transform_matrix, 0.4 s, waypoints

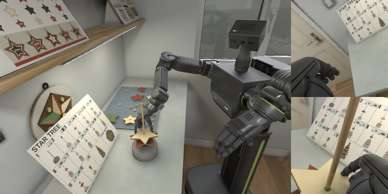R 571 76 120, 3 42 -91, 100 -6 1, 47, tips 13 -2 105, 13 80 106, 6 37 53, -9 36 47, -18 35 43. L 363 438 345, 0 0 -100, -100 0 0, 81, tips 13 10 103, 18 -89 104, 3 -90 105, -11 -90 102, -24 -88 86. Base. Camera 635 746 704, -11 -86 -49, -99 15 -5
right matrix: 0.048 0.998 0.033 0.571 0.905 -0.057 0.422 0.076 0.424 0.009 -0.906 0.120; gripper: 0.047; thumb: 0.013 -0.002 0.105; index: 0.013 0.080 0.106; middle: 0.006 0.037 0.053; ring: -0.009 0.036 0.047; little: -0.018 0.035 0.043
left matrix: 0.000 -1.000 -0.001 0.363 -1.000 0.000 -0.002 0.438 0.002 0.001 -1.000 0.345; gripper: 0.081; thumb: 0.013 0.010 0.103; index: 0.018 -0.089 0.104; middle: 0.003 -0.090 0.105; ring: -0.011 -0.090 0.102; little: -0.024 -0.088 0.086
base: 0.000 0.000 0.000

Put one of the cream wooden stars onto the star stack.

right matrix: 0.048 0.998 0.033 0.571 0.905 -0.057 0.422 0.076 0.423 0.009 -0.906 0.126; gripper: 0.051; thumb: 0.013 -0.005 0.105; index: 0.013 0.083 0.106; middle: 0.006 0.037 0.054; little: -0.018 0.034 0.044
left matrix: 0.000 -1.000 -0.001 0.363 -1.000 0.000 -0.001 0.438 0.001 0.001 -1.000 0.346
base: 0.000 0.000 0.001
